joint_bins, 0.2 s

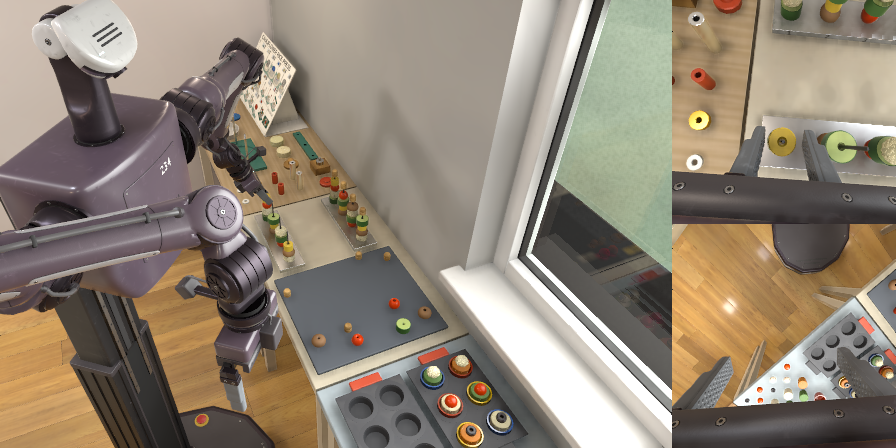R joints -25 136 43 125 -70 38 159, 389 -213 478, 0 0 -100, 0 100 0, 110. L joints -18 92 -100 89 52 -16 -53, 45 632 106, 39 31 -87, 62 -78 0, 39. Torso joints 932. Base. Camera 636 -639 1166, -21 73 -65, 96 27 0

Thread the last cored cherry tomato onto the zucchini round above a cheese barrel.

128 128 128 128 128 128 128 255 126 141 127 142 131 129 126 99 128 128 128 128
